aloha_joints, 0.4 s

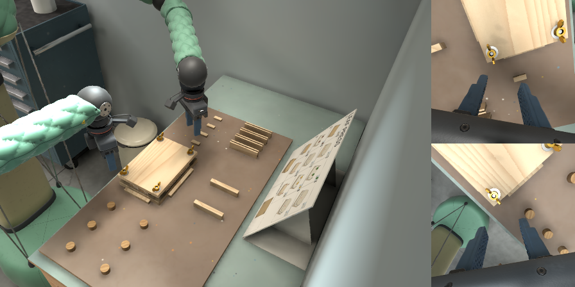R joints 60 30 -92 113 59 -85 25, 577 16 148, 0 0 -100, 87 -49 0, 46. L joints 42 49 -60 106 58 -89 -72, 702 275 147, 0 0 -100, -86 51 0, 45. Torso joints 933. Base. Camera 1178 -439 888, -35 64 -69, 86 51 3
[0.726, 0.850, -1.048, 1.842, 1.018, -1.545, -1.256, 0.41, 1.049, 0.519, -1.598, 1.980, 1.028, -1.489, 0.432, 0.42, 0.933, 0.000, 0.000, 0.000]

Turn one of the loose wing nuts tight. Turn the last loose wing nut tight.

[0.719, 0.935, -1.016, 1.885, 1.069, -1.544, -1.291, 0.41, 1.060, 0.609, -1.581, 2.067, 1.051, -1.505, 0.420, 0.42, 0.933, 0.000, 0.000, 0.000]
